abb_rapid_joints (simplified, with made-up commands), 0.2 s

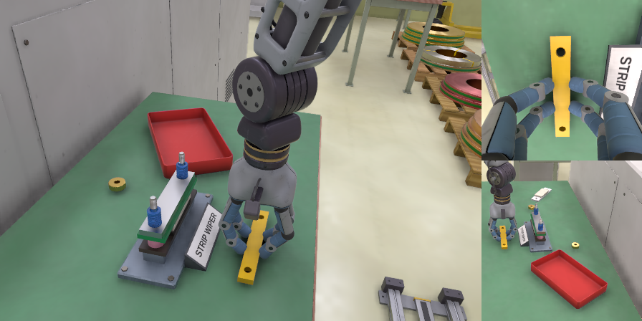R joints 38 25 134 1 20 -39, 611 -240 18, 1 0 -100, 100 -1 1, 16, tips 18 -16 146, 18 16 146, -18 16 146, -18 -16 146. Torso joints 340. Base. Camera 578 185 433, 12 -83 -54, -98 -19 6
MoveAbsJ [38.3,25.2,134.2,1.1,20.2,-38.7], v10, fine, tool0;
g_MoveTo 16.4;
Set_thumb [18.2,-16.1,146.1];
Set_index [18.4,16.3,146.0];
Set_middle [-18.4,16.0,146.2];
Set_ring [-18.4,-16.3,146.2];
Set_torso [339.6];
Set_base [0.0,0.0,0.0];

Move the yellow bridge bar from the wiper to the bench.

MoveAbsJ [38.3,25.7,134.2,1.1,19.5,-38.6], v30, fine, tool0;
g_MoveTo 1.7;
Set_thumb [18.2,2.4,137.7];
Set_index [18.4,-10.6,132.8];
Set_middle [-18.4,-13.2,132.0];
Set_ring [-18.4,12.9,132.1];
